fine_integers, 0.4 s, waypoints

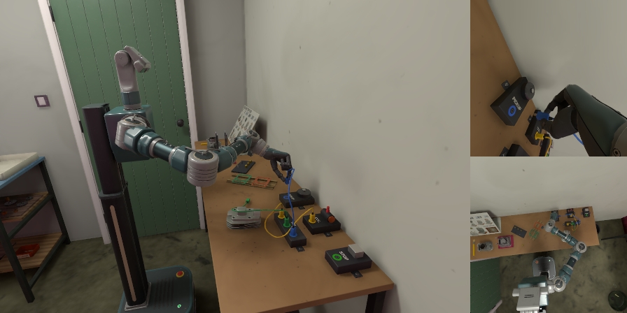R 655 -245 127, 15 -62 -77, 99 11 11, 3, tips 16 34 124, 16 57 125, 7 45 63, -10 43 55, -22 42 51. Base. Camera 292 -1148 581, 15 93 -35, 98 -18 -5
65477,-24484,12656,17161,18400,-5033,252,1588,3353,12413,1628,5705,12515,652,4505,6292,-1004,4339,5543,-2209,4217,5053,0,0,0

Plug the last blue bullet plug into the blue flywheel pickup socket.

65891,-23340,8656,14502,19314,-5350,62,1799,4864,11907,1864,4170,11924,649,4503,6276,-1034,4281,5564,-2148,4134,5127,9,2,6
